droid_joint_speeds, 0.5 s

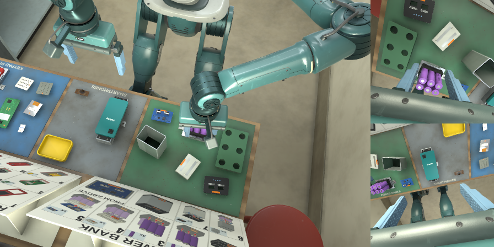R joints 97 31 -78 107 -79 103 -103, 406 -94 252, 0 0 -100, 0 -100 0, 110. L joints 103 41 -114 106 -85 73 -107, 443 175 99, 0 1 -100, 17 -98 -1, 55. Torso joints 357. Base. Camera 774 196 815, -44 -8 -90, -26 97 4

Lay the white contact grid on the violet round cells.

[0.00, 0.00, 0.00, 0.00, 0.00, 0.00, 0.00, 0.00, -0.02, -0.20, -0.02, -0.40, 0.14, -0.03, 1.35, 0.31, 0.001, 0.000, 0.000, 0.000]
